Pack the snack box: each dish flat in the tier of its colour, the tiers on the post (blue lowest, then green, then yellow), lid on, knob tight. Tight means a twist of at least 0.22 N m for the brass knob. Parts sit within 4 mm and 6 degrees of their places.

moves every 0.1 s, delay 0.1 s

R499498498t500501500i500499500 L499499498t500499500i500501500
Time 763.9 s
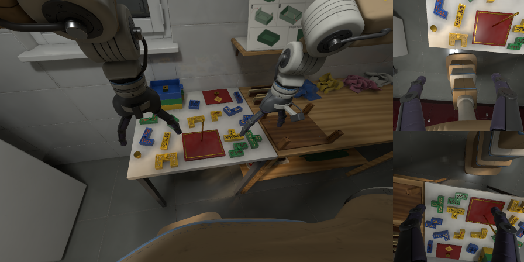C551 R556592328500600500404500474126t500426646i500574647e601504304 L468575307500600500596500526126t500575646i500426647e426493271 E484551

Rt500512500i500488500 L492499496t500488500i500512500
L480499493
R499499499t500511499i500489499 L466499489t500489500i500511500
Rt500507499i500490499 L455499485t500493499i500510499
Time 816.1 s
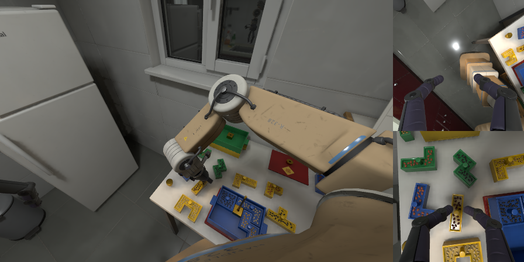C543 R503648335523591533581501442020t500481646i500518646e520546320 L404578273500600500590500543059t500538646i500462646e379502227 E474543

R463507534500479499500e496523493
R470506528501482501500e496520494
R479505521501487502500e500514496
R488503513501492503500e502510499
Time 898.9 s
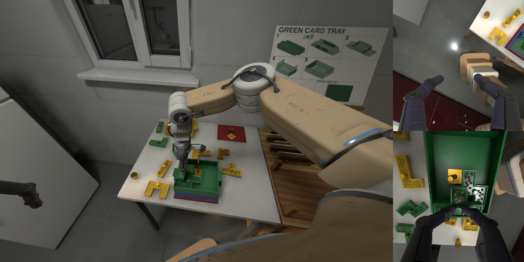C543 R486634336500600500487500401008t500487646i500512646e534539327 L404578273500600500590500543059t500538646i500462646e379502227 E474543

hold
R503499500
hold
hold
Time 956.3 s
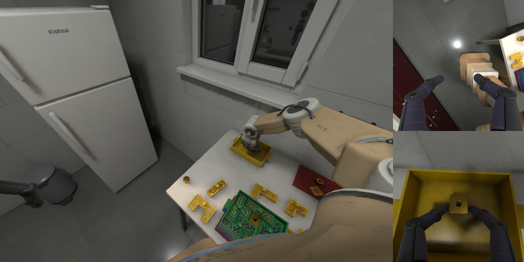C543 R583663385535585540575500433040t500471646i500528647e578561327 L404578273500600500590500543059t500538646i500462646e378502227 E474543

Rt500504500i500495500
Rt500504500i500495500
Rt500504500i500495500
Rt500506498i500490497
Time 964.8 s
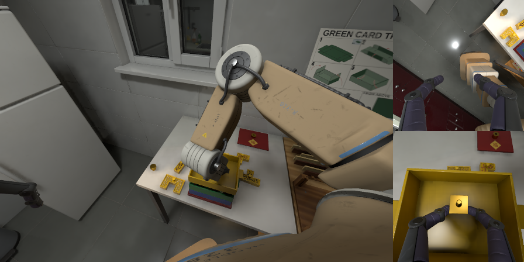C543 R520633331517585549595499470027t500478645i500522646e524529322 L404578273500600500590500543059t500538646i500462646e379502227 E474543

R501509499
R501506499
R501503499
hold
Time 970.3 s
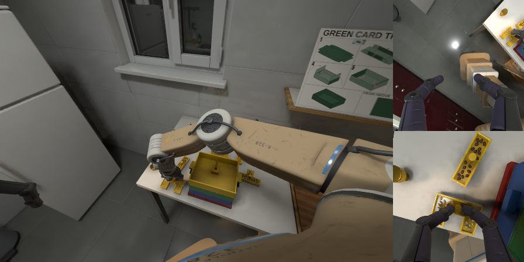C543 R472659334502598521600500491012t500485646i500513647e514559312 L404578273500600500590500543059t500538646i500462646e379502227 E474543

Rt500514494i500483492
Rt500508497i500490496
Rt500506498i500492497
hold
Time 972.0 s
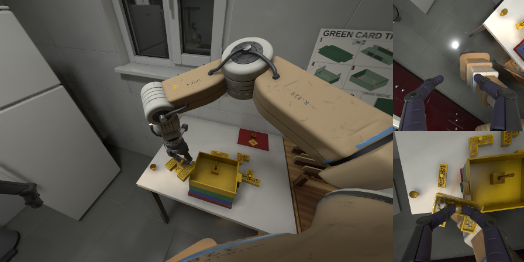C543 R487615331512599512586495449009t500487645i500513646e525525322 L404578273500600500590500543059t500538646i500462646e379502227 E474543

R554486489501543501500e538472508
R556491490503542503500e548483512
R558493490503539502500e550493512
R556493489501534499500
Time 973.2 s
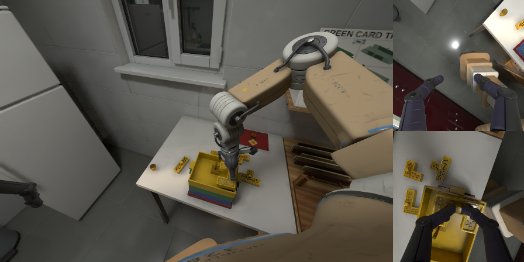C543 R534624321522598498493500400009t500487645i500513646e561524331 L404578273500600500590500543059t500538646i500462646e378502227 E474543

R500498499
hold
hold
hold
R500499499
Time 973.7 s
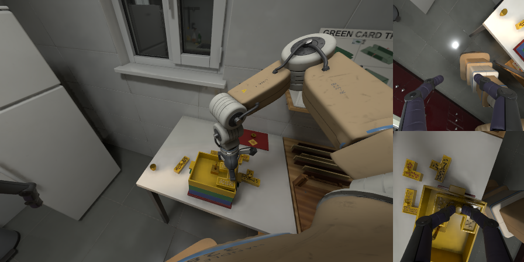C543 R534625322522598498493500400009t500487645i500513646e561525331 L404578273500600500590500543059t500538646i500462646e378502227 E474543

R499499498
hold
R500498499
hold
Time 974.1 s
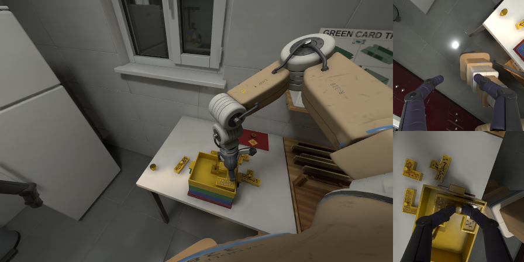C543 R534625321522598498493500400009t500487645i500513646e561525331 L404578273500600500590500543059t500538646i500462646e378502227 E474543

hold
R503501497500501504500
R505503494500502507500e516501499
R505505495e512502500
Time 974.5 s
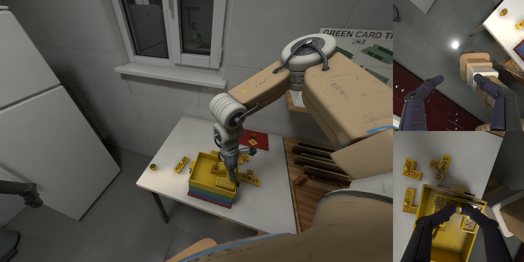C543 R534625321518598498492499400009t500487645i500513646e565525331 L404578273500600500590500543059t500538646i500462646e378502227 E474543

R502507497501500503500
R500510498
R500512499500500500500
R500511499
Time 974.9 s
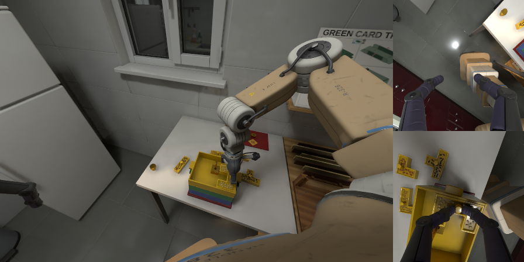C543 R535629320514599499492500400009t500487645i500513646e566527332 L404578273500600500590500543059t500538646i500462646e378502227 E474543

R501508497
hold
hold
hold
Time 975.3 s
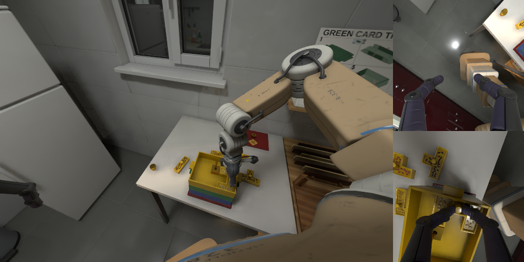C543 R535633320515599498492500400009t500487645i500512646e565530332 L404578273500600500590500543059t500538646i500462646e378502227 E474543

R500499499t500507497i500489496
Rt500501500i500499500
Rt500498500i500502500
Rt500496500i500504500
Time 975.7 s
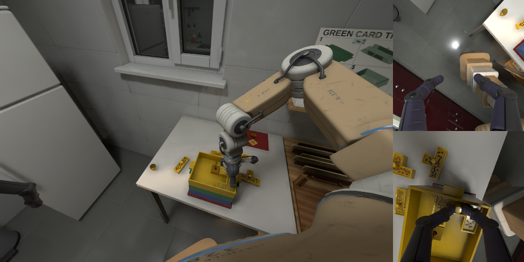C543 R535633320515599498492500400010t500486646i500513646e565530332 L404578273500600500590500543059t500538646i500462646e378502227 E474543

hold
hold
Rt500498500i500502500
Ri500502500
R501494500
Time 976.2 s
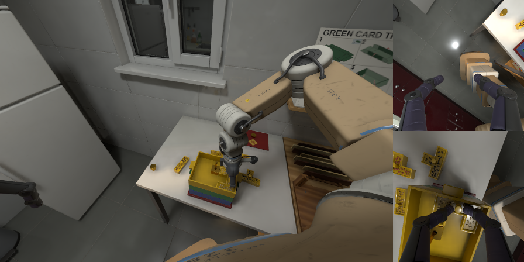C543 R535633320515599498492500400018t500482646i500517646e565530332 L404578273500600500590500543059t500538646i500462646e378502227 E474543

R502487501t500499500
R508482508501499499500
R518481520502498498500
R526485530502496498500
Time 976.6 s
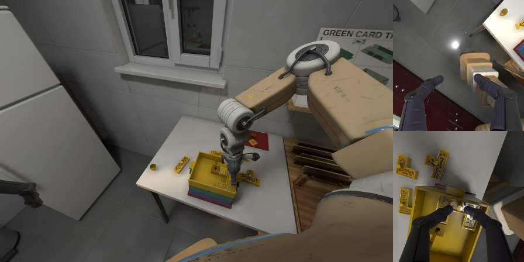C543 R536628321515599499492500400021t500481646i500518646e567527332 L404578273500600500590500543059t500538646i500462646e378502227 E474543

R530493537502495497500
R530504541503492497500e516500497
R527513542504489497500e514509499
R524519541504486498500e510521501
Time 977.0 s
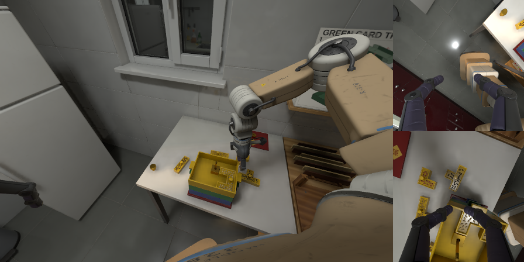C543 R548626337518598503500503400021t500481646i500518646e577525330 L404578273500600500590500543059t500538646i500462646e378502227 E474543

R522525540503485498500e511529501
R520528539502484498500e508532501
R519531539502484498500e503534501 Le500501502
R518529537500485498500e496528501
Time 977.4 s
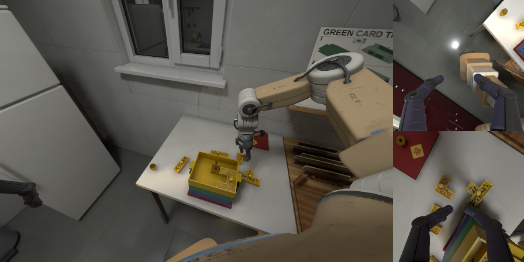C543 R557636354520598510521505402021t500481646i500518646e582535330 L404577273500600500590500543059t500538646i500462646e378501227 E474543

R518528533497487499500e490527502
R514525526497490499500e486525502
R508519516498494500500
R503512508
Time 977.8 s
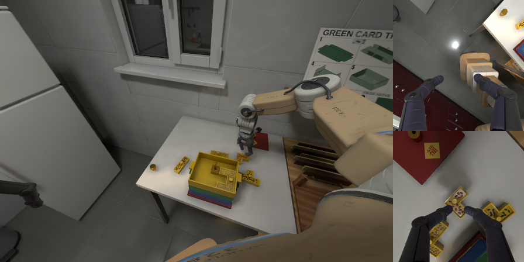C543 R565649369520598509539501408021t500481646i500518646e579547330 L404578273500600500590500543059t500538646i500462646e378502227 E474543

hold
R500500499
hold
hold
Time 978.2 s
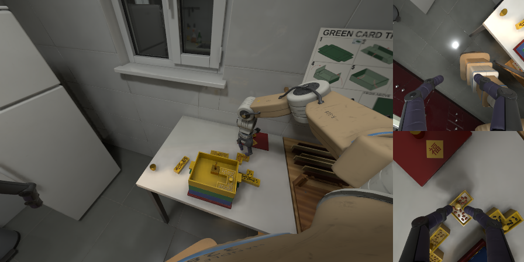C543 R566652371519598509541500409021t500481646i500518646e577549330 L404578273500600500590500543059t500538646i500462646e378502227 E474543

R499507498
R499515498500499499500
R500516498
R500512498
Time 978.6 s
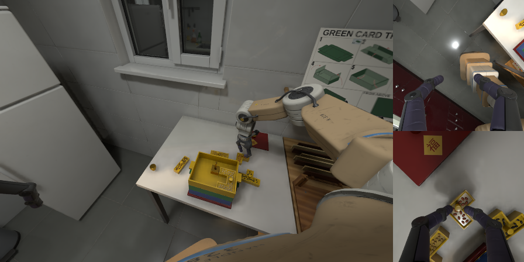C543 R566657371520598509542500409021t500481646i500518646e574553330 L404578273500600500590500543059t500538646i500462646e378502227 E474543

R500507498
hold
R500499499
Rt500504500i500496500
hold
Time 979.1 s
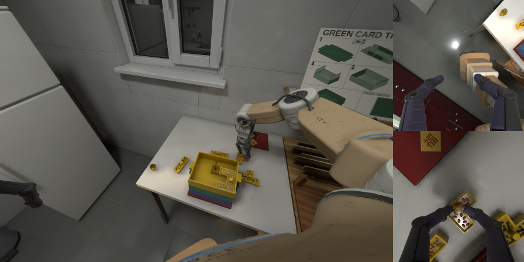C543 R566660371520598509542500409021t500481646i500518646e573555330 L404578273500600500590500543059t500538646i500462646e378502227 E474543

Rt500504500i500496500
R500499498t500504500i500496500
Rt500504500i500496500
Rt500502500i500495500
Rt500504498i500493497
Rt500510495i500485493
Rt500515493i500479489
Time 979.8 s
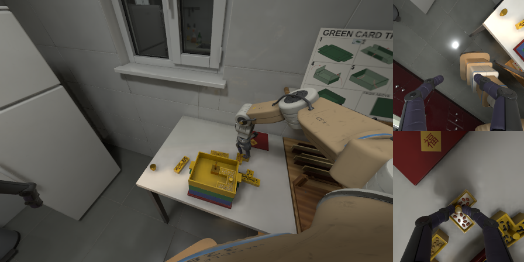C543 R566660371520598509542500409010t500486646i500513646e573555330 L404578273500600500590500543059t500538646i500462646e378502227 E474543

Ri500480490
Rt500510496i500486494
Rt500506498i500492497
hold
R500497499
R500490498
R498480498501502500500
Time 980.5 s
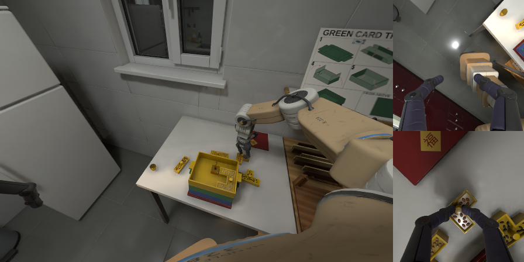C543 R566660371520598509542500409010t500486645i500513646e573555330 L404578273500600500590500543059t500538646i500462646e378502227 E474543

R492468496502508500500
R484460493502515500500i500490496
R474457489504524499500t500508497i500487495
R466459487505532498500t500510496i500485494e475484505
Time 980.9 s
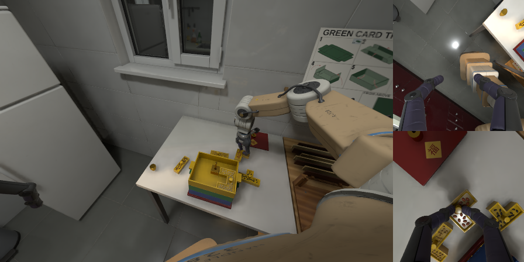C543 R562648370521597509531502405010t500486645i500513646e576548331 L404578273500600500590500543059t500538646i500462646e378502227 E474543

R460461486506537500500t500511495i500483492e467478506
R457462484507541503500t500513494i500481491e466472504 Le501501503
R459465484507543506500t500514494i500479490e474469501
R459466483505546510500e481469498
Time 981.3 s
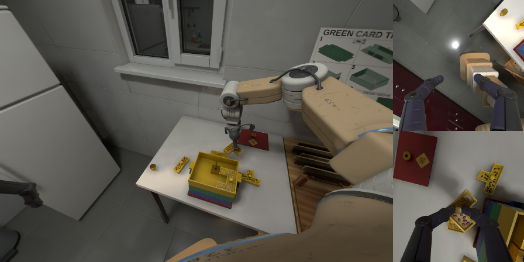C543 R546632365524597507480512403009t500487645i500512646e567538332 L404578273500600499590500543059t500538646i500462646e378502227 E474543

R458467482503548513500e490473497
R460471479500546513500e496485498
R461477474495537509500e489487498
R463487467491527504500e478492498
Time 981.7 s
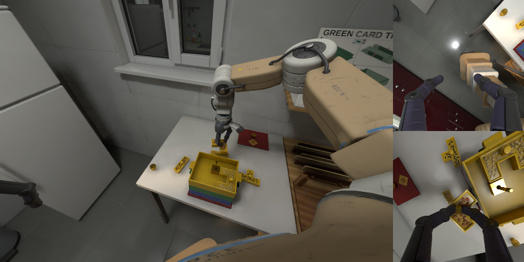C543 R529619358510599500423508437009t500487645i500512646e563527332 L404578273500600500590500543059t500538646i500462646e378502227 E474543

R469502464488512499500e468499498
R478515466488500496500
R489521478492496497500
R496518490
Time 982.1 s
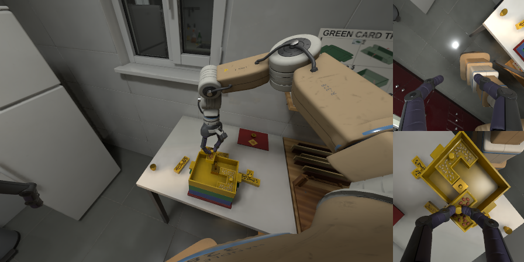C543 R515619344509598484411501455009t500487645i500512646e552526331 L404578273500600500590500543059t500538646i500462646e378502227 E474543

R501510496t500509496i500486494
R502503498t500505498i500491497
hold
R501499499499500500500
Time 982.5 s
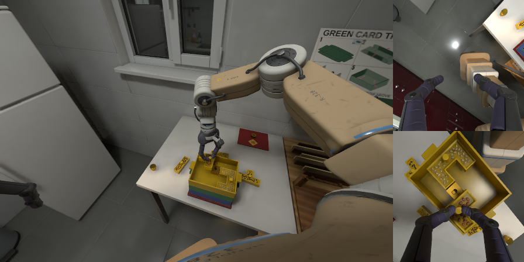C543 R514625341510598481411500454009t500487645i500513646e549530331 L404578273500600500590500543059t500538646i500462646e378502227 E474543

Rt500506498
R501498499500500500500
R501499499
R500501501503500502500
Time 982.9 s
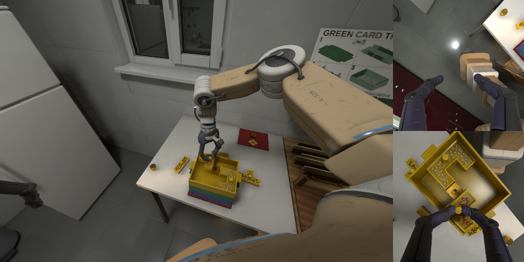C543 R514625341510597480411500454010t500486646i500513646e549530331 L404578273500600500590500543059t500538646i500462646e378502227 E474543

R498503503504500504500
R499505503504500504500
R500507501
R500510499
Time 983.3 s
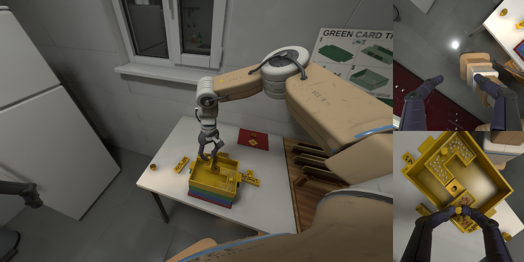C543 R514627342507599485411499453010t500486646i500513646e552531332 L404578273500600500590500543059t500538646i500462646e378502227 E474543

R500512499t500507497i500490496
R501511499t500509497i500488495
R501507500t500510496i500485494
Rt500512495i500483492
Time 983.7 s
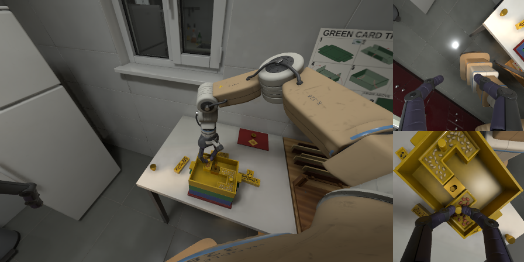C543 R513632343506599485411499454009t500487646i500513646e551535332 L404578273500600500590500543059t500538646i500462646e378502227 E474543

R501500499t500507497i500490496
Rt500506498i500491497
hold
Rt500504498i500493497
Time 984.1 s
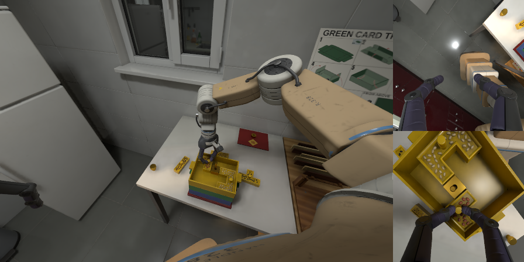C543 R513633343506599485411498454010t500486646i500513646e551535332 L404578273500600500590500543059t500538646i500462646e378502227 E474543

Rt500502499i500497499
Rt500499500i500501500
Rt500497500i500503500
Rt500496500i500504500
hold
Ri500503500
Rt500499500
R501498499
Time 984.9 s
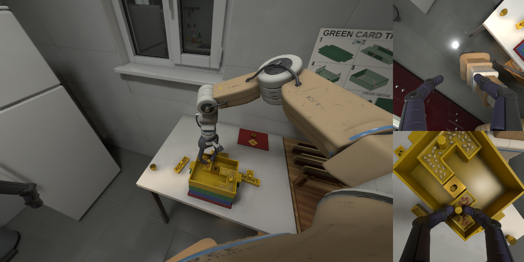C543 R513633343506599485411498454019t500482646i500518647e551535332 L404578273500600500590500543059t500538646i500462646e378502227 E474543

R501492499t500499500
R503484502501502501500
R508479509504506502500
R515479519508509504500
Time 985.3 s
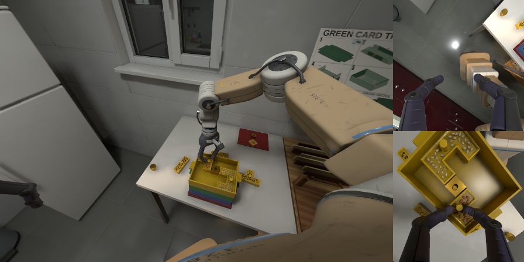C543 R514629344505599486410498455021t500481646i500518647e553533332 L404578273500600500590500543059t500538646i500462646e378502227 E474543

R521490528510512505500
R523505534511514505500
R522519536511513503500e516512501
R519527533509509502500e505515501
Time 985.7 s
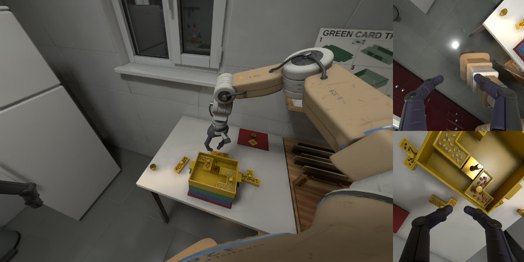C543 R522627357497600501404498472021t500481646i500518647e565531332 L404578273500600500590500543059t500538646i500462646e378502227 E474543

R517532531509507502500
R516535528509504501500
R514534523508500501500
R511532517508496501500
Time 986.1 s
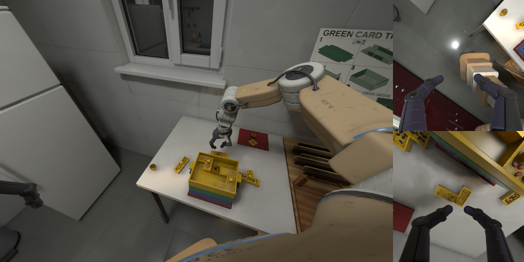C543 R530643372496599514402499480021t500481646i500518647e567542332 L404578273500600500590500543059t500538646i500462646e378502227 E474543

R506526510506496500500e499524498
R503519504504497500500
R501509500
hold
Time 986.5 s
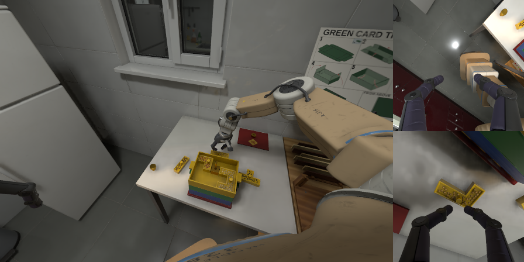C543 R532652375495598519403500476021t500481646i500518647e567548332 L404577273500600500590500543059t500538646i500462646e378502227 E474543

hold
hold
hold
R500507499
R500515499500499499500
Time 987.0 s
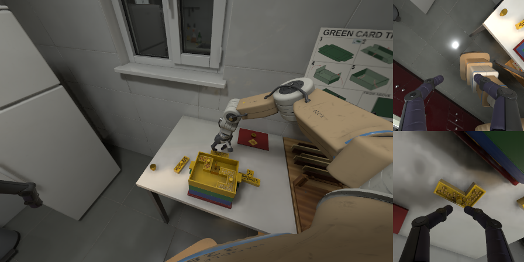C543 R532653375495598519403500475021t500481646i500518647e567549332 L404578273500600500590500543059t500538646i500462646e378502227 E474543

R500516498
R499513498
R500507498
hold
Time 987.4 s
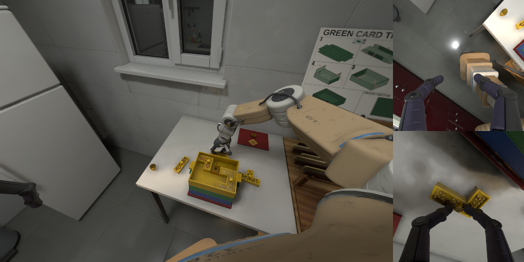C543 R531659375496598519403501475021t500481646i500518647e564554331 L404578273500600500590500543059t500538646i500462646e378502227 E474543

hold
Rt500505500i500495500
hold
Rt500505500i500495500
Rt500505500i500495500
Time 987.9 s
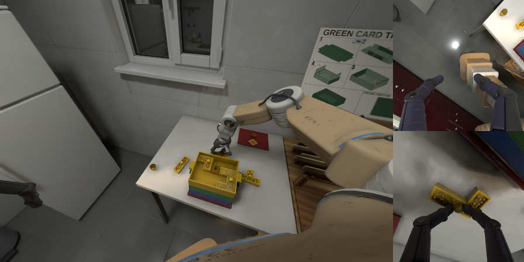C543 R531659375495598519403500475015t500484646i500516647e564554331 L404578273500600500590500543059t500538646i500462646e378502227 E474543

Rt500501500i500499500
Rt500506497i500491496
Rt500511495i500483492
Rt500515493i500478489
Rt500514494
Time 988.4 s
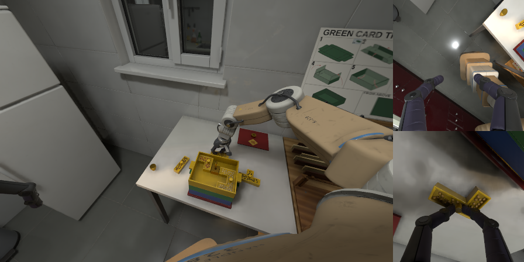C543 R532659375495598519403500475009t500487646i500513646e564554331 L404578273500600500590500543059t500538646i500462646e378502227 E474543

Ri500479490
hold
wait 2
R500489499
R500478499
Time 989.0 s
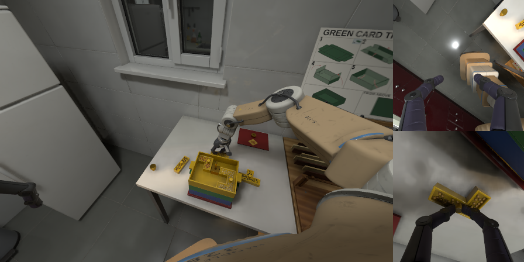C543 R531658375495598519403500475009t500487645i500513646e565553331 L404578273500600500590500543059t500538646i500462646e378502227 E474543

R500465498499499500500
R499454497499498500500
R496448494499496500500
R494445491497492499500e505464501
